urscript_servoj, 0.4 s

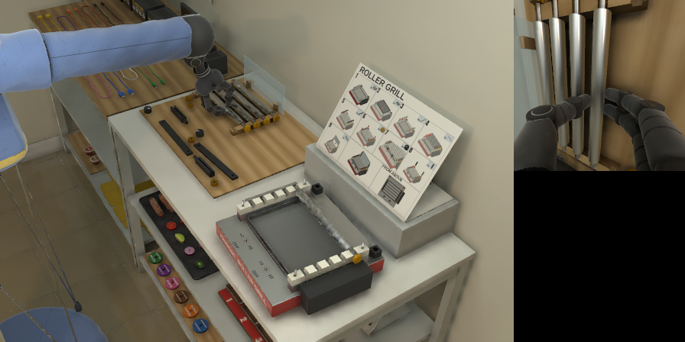R joints 84 8 -114 71 -57 -20 -20, 949 52 915, 40 -4 -92, -91 11 -40, 20, tips 0 -25 176, 15 18 178, -15 18 178. Torso joints 903. Base. Camera -150 -1535 2160, 48 61 -63, 78 -62 0
servoj([1.4660, 0.1318, -1.9891, 1.2346, -0.9919, -0.3549, -0.3419])
rq_move(221)
set_thumb([0.000, -0.025, 0.176])
set_index([0.015, 0.018, 0.178])
set_middle([-0.015, 0.018, 0.178])
set_torso([0.903])
set_base([0.000, 0.000, 0.0000])

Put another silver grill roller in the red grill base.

servoj([1.5203, 0.1647, -1.9546, 1.3066, -1.0535, -0.3472, -0.3107])
rq_move(250)
set_thumb([0.000, -0.001, 0.166])
set_index([0.015, -0.002, 0.170])
set_middle([-0.015, -0.001, 0.170])
